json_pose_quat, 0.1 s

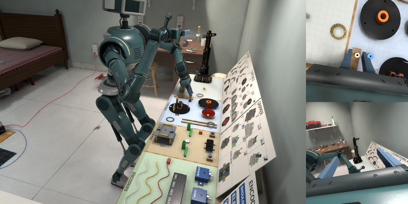R 381 -108 1293, 29 95 -7, 95 -29 9, 110. L 464 121 824, 43 0 -90, 0 -100 0, 28. Base. Camera 602 -1325 1547, -24 84 -49, 96 29 2
{"right": {"position": [0.381, -0.108, 1.293], "rotation": [0.379, -0.567, -0.462, -0.567], "gripper": 0.110}, "left": {"position": [0.464, 0.121, 0.824], "rotation": [0.000, 0.975, 0.001, 0.220], "gripper": 0.028}, "base": [0.000, 0.000, 0.000]}

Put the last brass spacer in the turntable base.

{"left": {"gripper": 0.000}}
